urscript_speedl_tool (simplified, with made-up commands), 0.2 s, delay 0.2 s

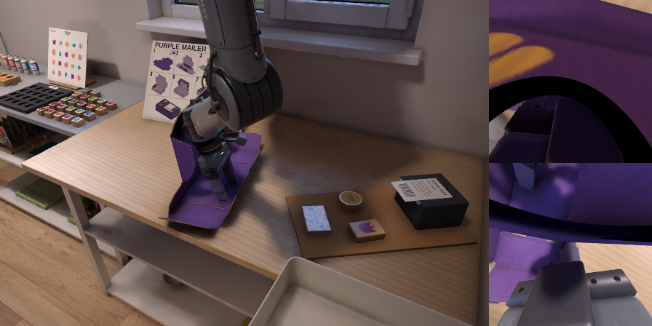R -129 564 965, -17 84 -51, -97 -25 -8, 0. L -67 600 787, 28 95 -9, 30 0 95, 70. Base. Camera 619, -2 55 83, 100 3 0

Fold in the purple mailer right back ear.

right: speedl(in_tool([0.011, -0.032, 0.034, -0.01, -0.01, -0.63]), a=5)
right: rq_move(254)
left: speedl(in_tool([0.001, 0.002, 0.001, 0.00, -0.21, 0.00]), a=5)
left: rq_move(66)
set_base([0.000, 0.000, 0.00])
